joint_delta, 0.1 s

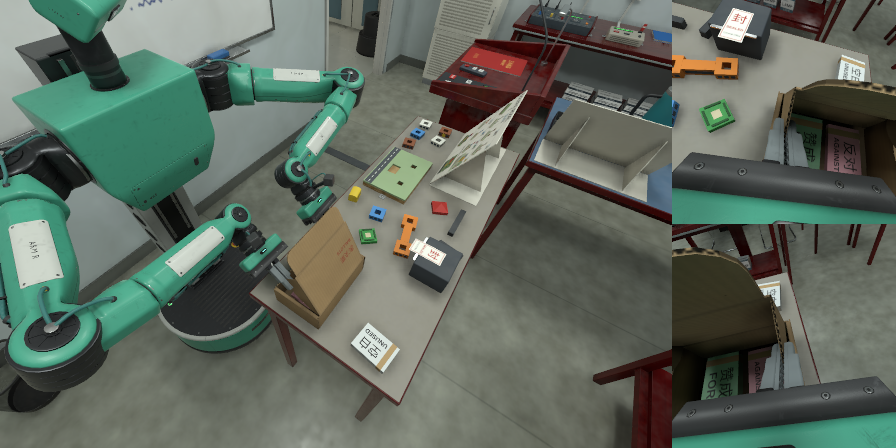R joints 87 22 -108 122 -155 92 112, 570 -38 136, 82 -3 -57, -6 -100 -3, 2. L joints 85 46 -101 128 31 -80 95, 578 165 142, 73 2 -69, 5 -100 3, 3. Torso joints 616. Base. Camera 847 -276 826, -33 53 -78, 83 56 3

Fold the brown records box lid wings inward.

R521464410508422527587501 L468500468524371480553501 T498 B500500500
